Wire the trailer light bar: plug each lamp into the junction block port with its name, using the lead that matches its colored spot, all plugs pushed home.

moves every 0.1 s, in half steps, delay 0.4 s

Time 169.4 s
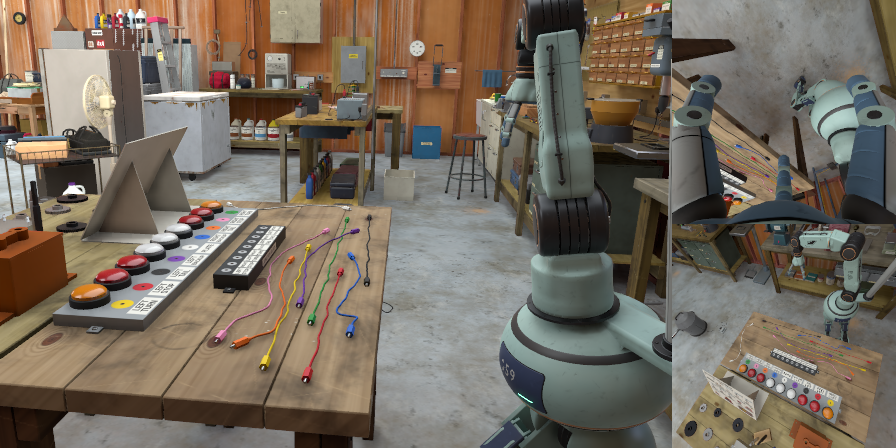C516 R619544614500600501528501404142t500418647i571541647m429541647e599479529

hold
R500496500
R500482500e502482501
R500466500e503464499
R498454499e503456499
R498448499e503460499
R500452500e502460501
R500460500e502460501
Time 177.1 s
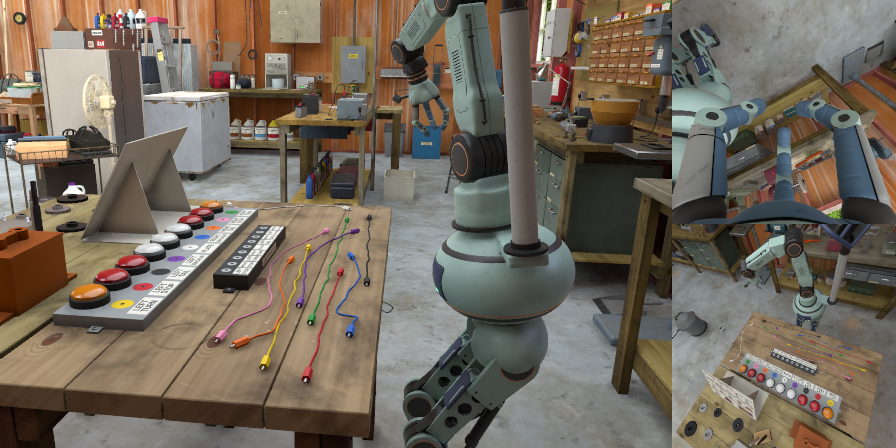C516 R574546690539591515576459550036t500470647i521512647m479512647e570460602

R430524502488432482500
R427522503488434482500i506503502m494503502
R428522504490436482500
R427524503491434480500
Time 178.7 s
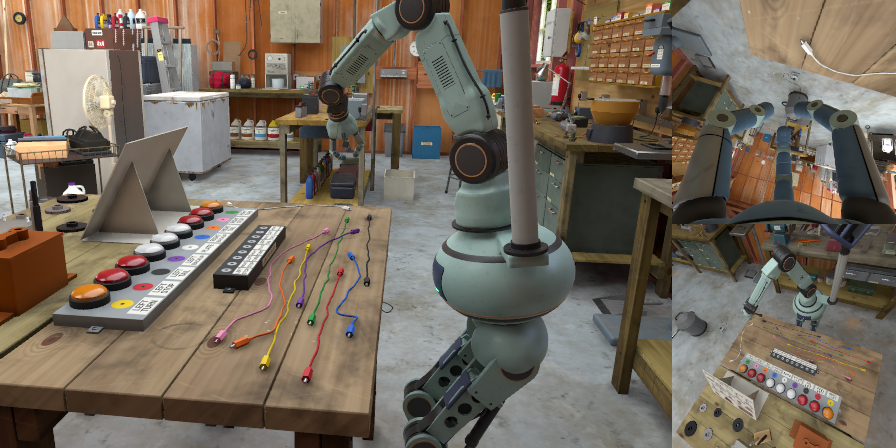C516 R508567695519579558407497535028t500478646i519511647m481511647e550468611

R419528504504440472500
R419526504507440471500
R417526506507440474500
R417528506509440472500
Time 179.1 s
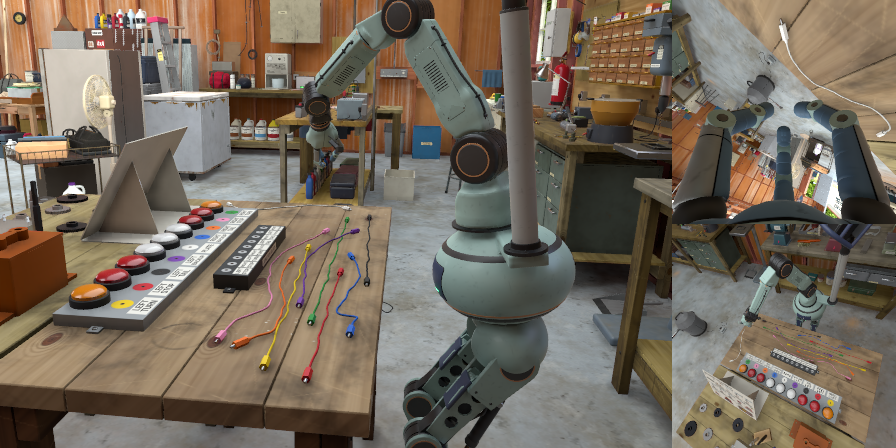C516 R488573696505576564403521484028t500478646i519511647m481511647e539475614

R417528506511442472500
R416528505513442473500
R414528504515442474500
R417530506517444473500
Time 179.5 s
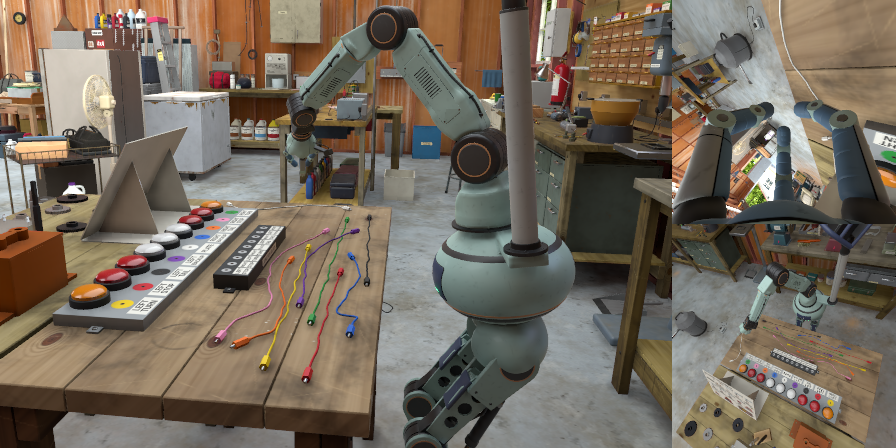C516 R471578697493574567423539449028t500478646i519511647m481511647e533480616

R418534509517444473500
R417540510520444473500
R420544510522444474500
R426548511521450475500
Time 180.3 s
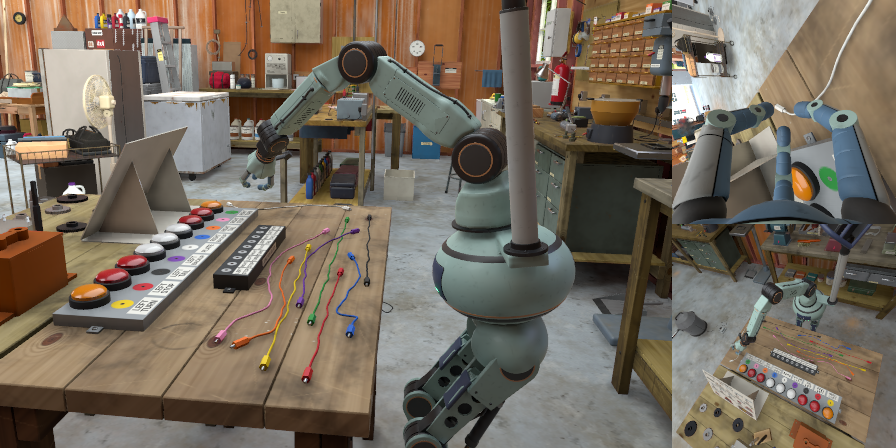C516 R434593700466566567507572431028t500478646i519511647m481511647e516501623

hold
R500500500
hold
hold
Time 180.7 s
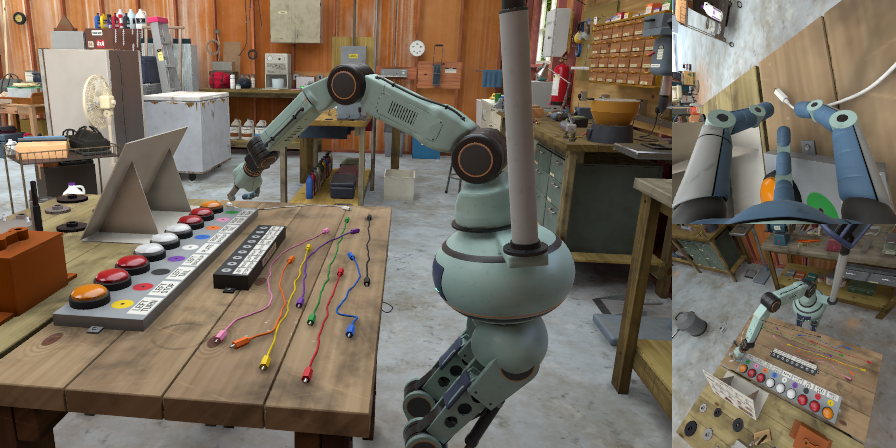C516 R422602703458565564535576446028t500478646i519511647m481511647e510514626

R492504512
R485508523500498500500
R479514532
R475518534
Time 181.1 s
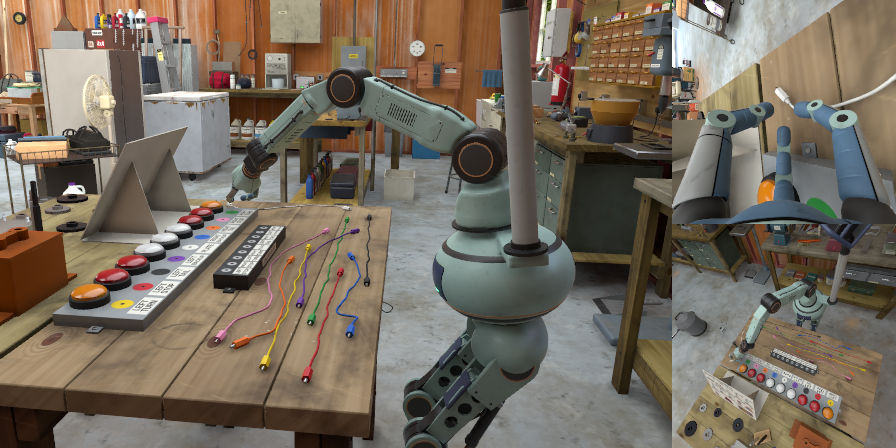C516 R421603703458564564535577447028t500478646i519511647m481511647e510514627

R479520529
R487522520500500500500
R492518512
R496516507
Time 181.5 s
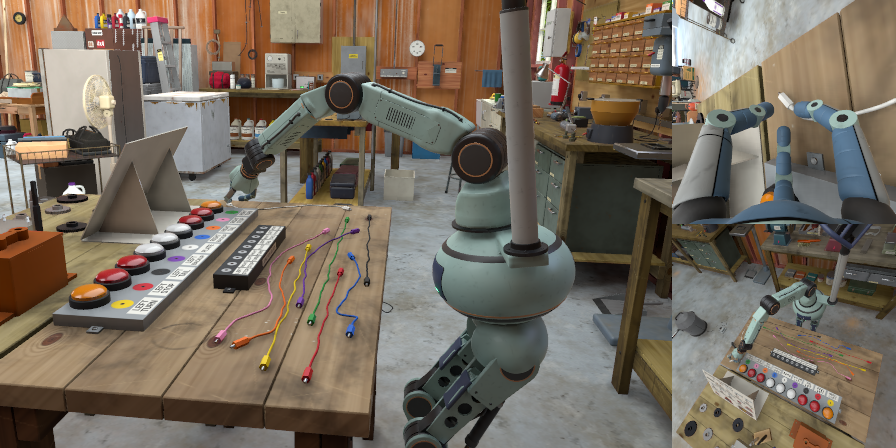C516 R417605708457564564536577447028t500478646i519511647m481511647e508523630

R497512505
R496508502
hold
Ri500501500m500501500
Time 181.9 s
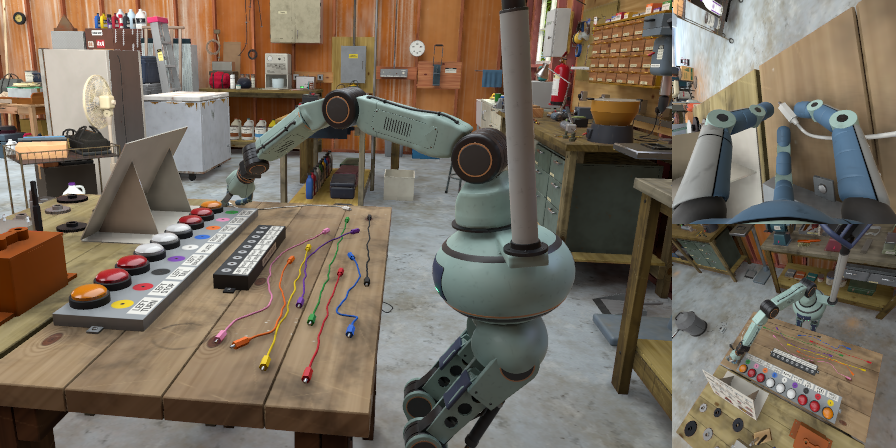C516 R415609712457564564536577447028t500478646i519511647m481511647e507530632

R500502500
hold
Rt500504500i496499500m504499500
R500506500
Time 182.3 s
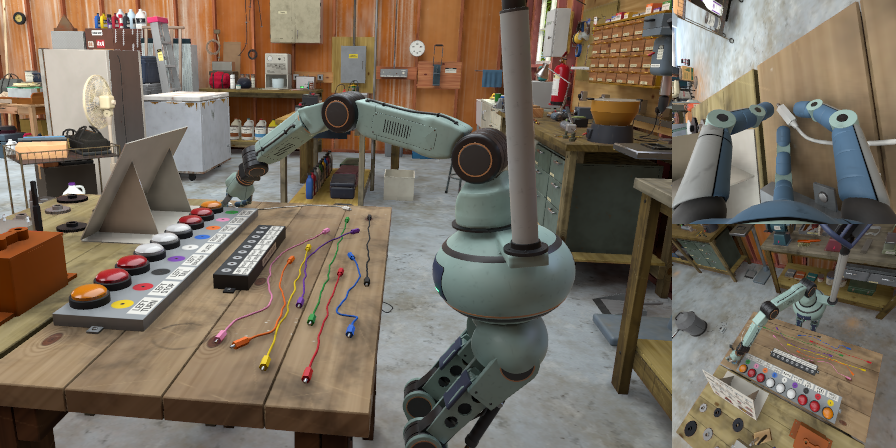C516 R414611713457564564536577447027t500478646i519510646m481510646e507531632

R499508502t500504500i496499500
R499510502t500504500i496499500m504499500
R499512502t500502499i497500499m503500499
R499512502t500512495i485494493m514494493
R499512502t500521488i474488483m525488483
Rt500525484i468486475m531485475
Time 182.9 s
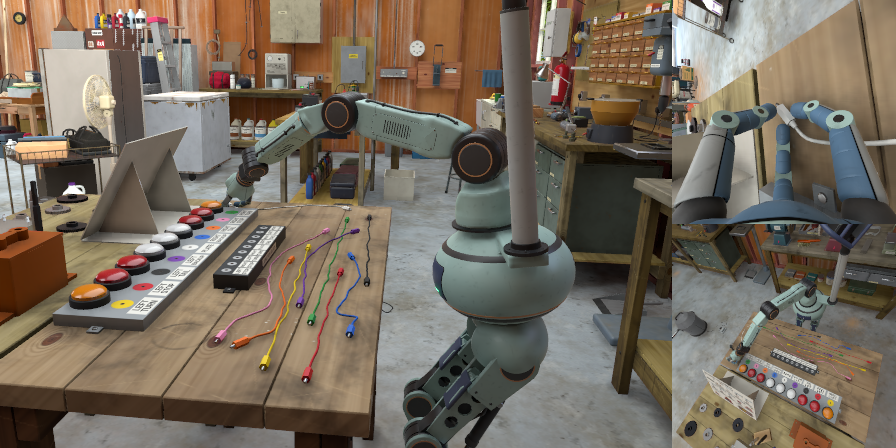C516 R414611713457564564536577447019t500482646i516508646m485508646e507531633

Rt500517489i472490480m527489480
Rt500512493i479494487m521494487
Rt500511494
R500508500t500514491i476493483m524492483
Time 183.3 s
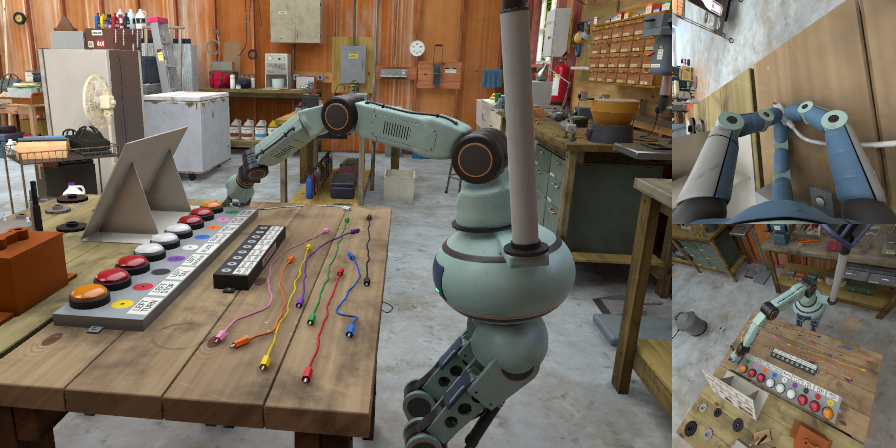C516 R414613713457564564536577447006t500491643i511502643m489502643e506532633

Rt500518488i471490478m529490478
R500510500t500519487i470490477m530489477
R500512500i470490476
R500510500
R501502498497500498500
R502490497494500498500
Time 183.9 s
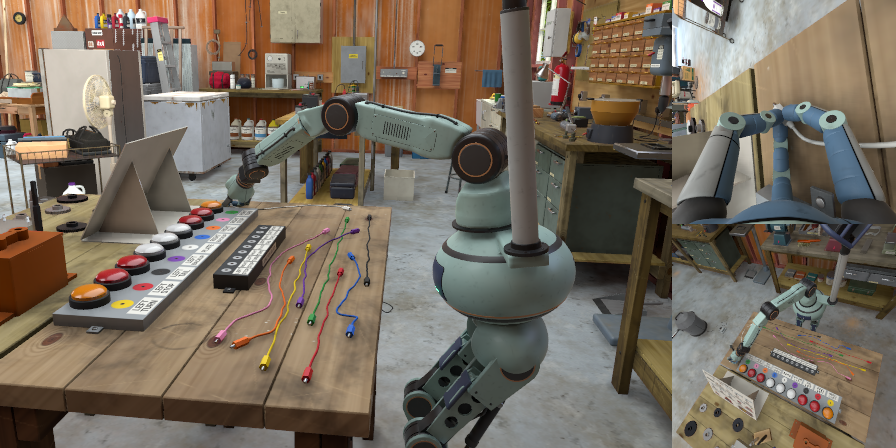C516 R414612713457564564536577447003t500492642i510500643m490501643e506532633

R504466491491500496500
R506440480486500496500t500516490i469489475m531489475
R511416462477502495500
R515404443469502492500
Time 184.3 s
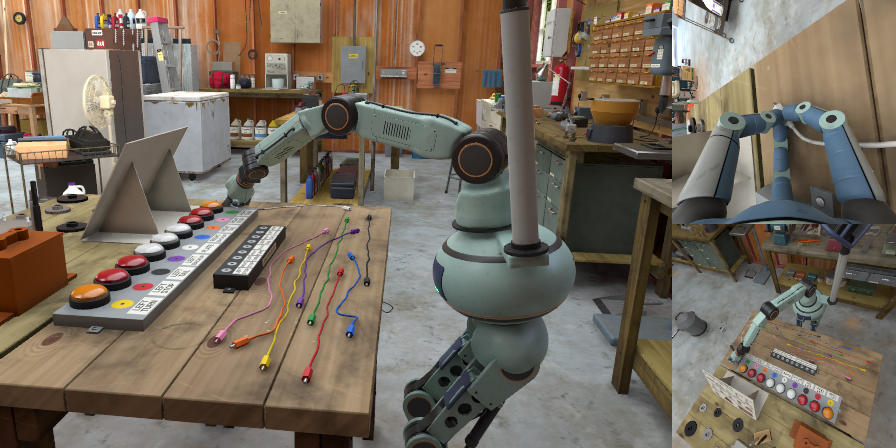C516 R414612712457564563536576447003t500493642i510501643m490501643e506532633

R521416423465502492500
R526438405463502490500
R527464396463502488500
R528482394463504488500t500514490i468489474m531488474
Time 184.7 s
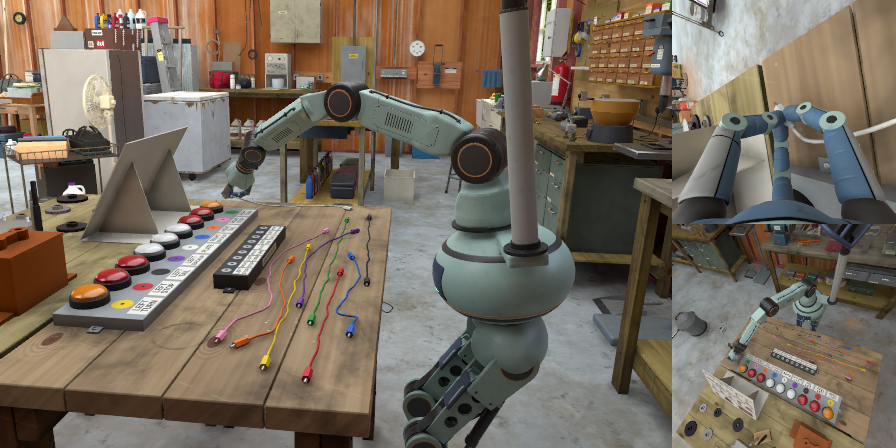C516 R415601708459572556537569438002t500494641i510502643m490502643e509521631

R529490393462504485500
R531492394464504486500
R531492394464506486500
R529492393463506483500i468489473m532489473
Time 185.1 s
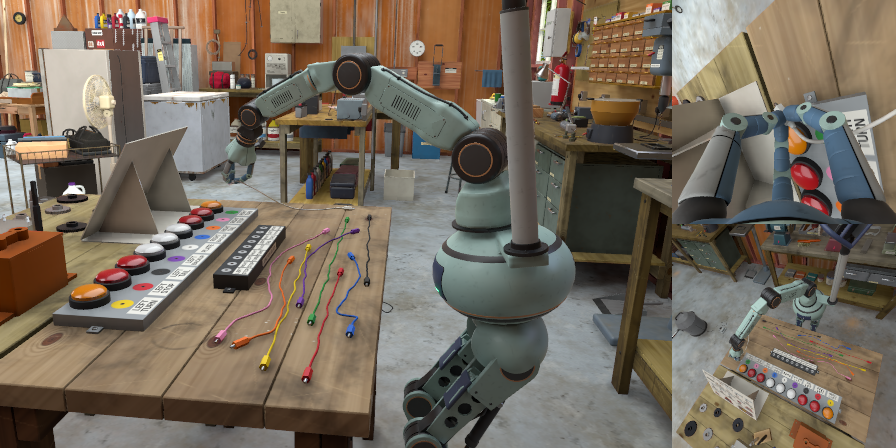C516 R421587688465586536540549422002t500495642i510502644m490502643e514505625

R530494395463504483500
R529496397466504483500
R529496397466504483500
R530498395464506482500
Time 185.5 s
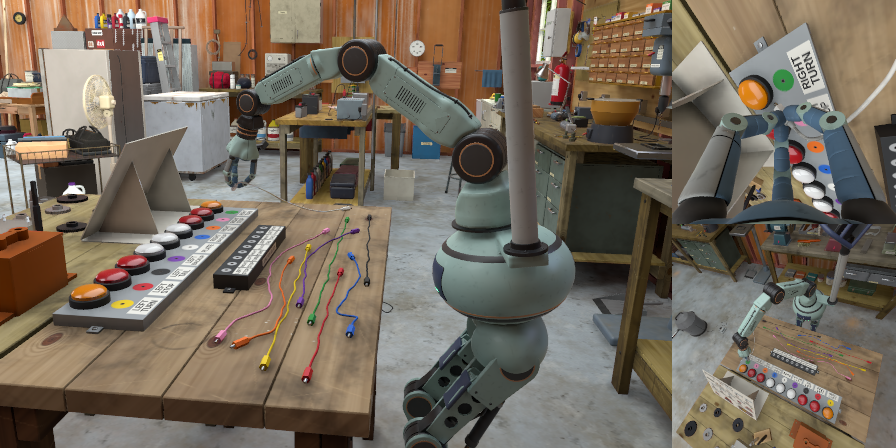C516 R428585660476597509540519410002t500495642i510502643m490502643e517497618

R527498396465506480500t500513491
R527498396465504480500
R529500397468504479500
R529502397468504479500i467490472m533489472
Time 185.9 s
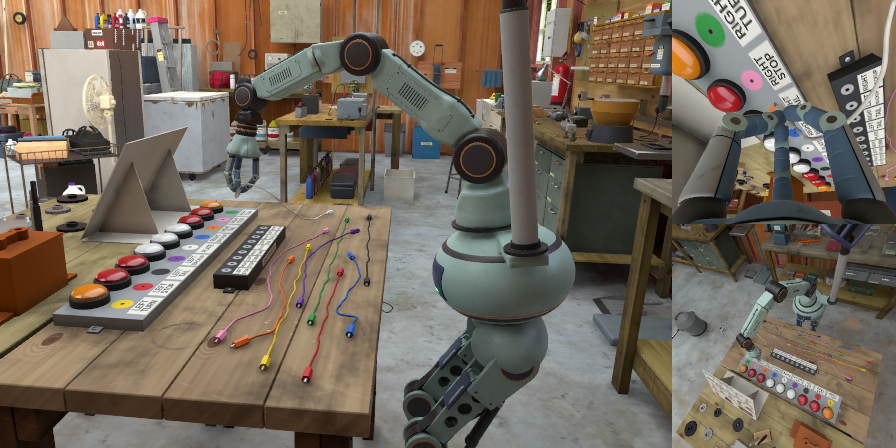C516 R434584637487598485538490408002t500495641i510502643m490502643e518494614

R528506394466504478500
R529512397468504477500
R526530405472504477500t500512492
R522548414474502481500
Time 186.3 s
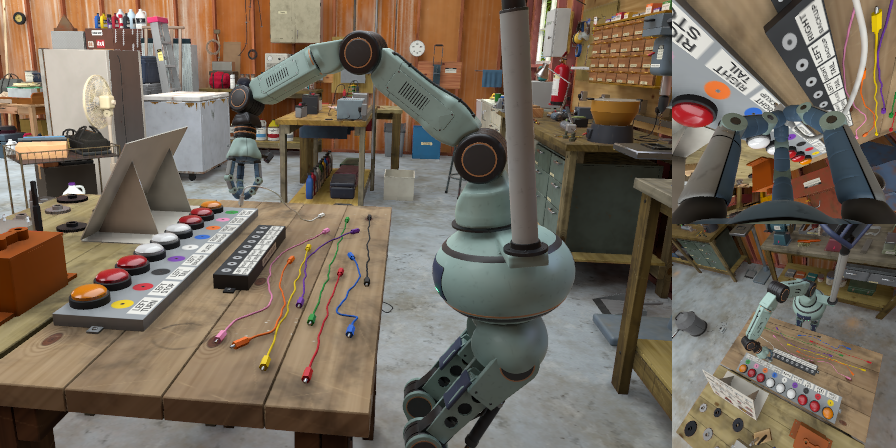C516 R440584613499592461531463412002t500495642i510502643m490502643e516494610

R514552442481502485500t500518488i469486475m531486475
R509546472488502490500
R505532489
R502516497
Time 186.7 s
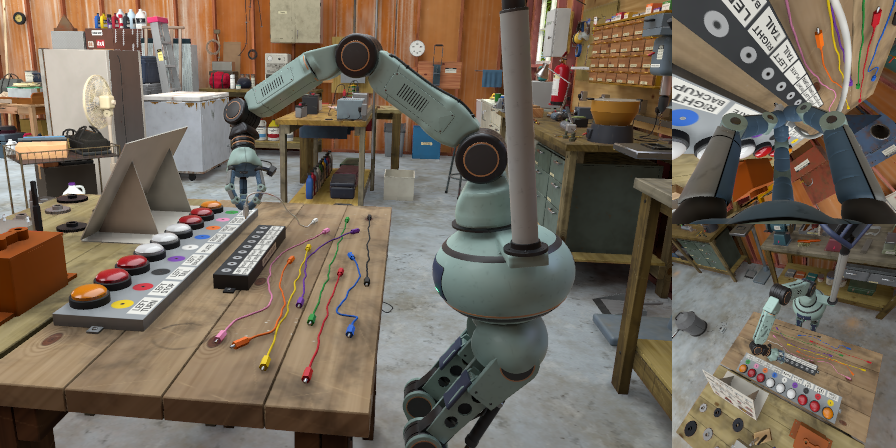C516 R446588590512580442522441423002t500495642i510502643m490502643e512498606

R500506500
R500504500
hold
hold
